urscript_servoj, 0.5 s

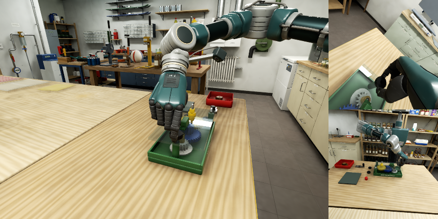R joints 107 36 -111 97 132 -53 -55, 492 -2 90, 0 -1 -100, -17 99 -1, 12, tips 14 28 124, 15 66 125, 7 44 65, -10 41 58, -21 41 53. Torso joints 654. Base. Camera 383 331 290, 35 -86 -37, -93 -38 -1
servoj([1.8663, 0.6314, -1.9367, 1.6986, 2.3080, -0.9322, -0.9671])
rq_move(224)
set_thumb([0.014, 0.028, 0.124])
set_index([0.015, 0.066, 0.125])
set_middle([0.007, 0.044, 0.065])
set_ring([-0.010, 0.041, 0.058])
set_little([-0.021, 0.041, 0.053])
set_torso([0.654])
set_base([0.000, 0.000, 0.0000])

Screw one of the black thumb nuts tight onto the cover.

servoj([2.2716, 0.5165, -2.4169, 1.9920, 1.9170, -0.3382, 0.1502])
rq_move(255)
set_thumb([0.017, 0.048, 0.118])
set_index([0.018, 0.046, 0.119])
set_middle([0.007, 0.045, 0.063])
set_ring([-0.010, 0.042, 0.056])
set_little([-0.021, 0.041, 0.052])
set_base([0.000, 0.000, -0.0002])
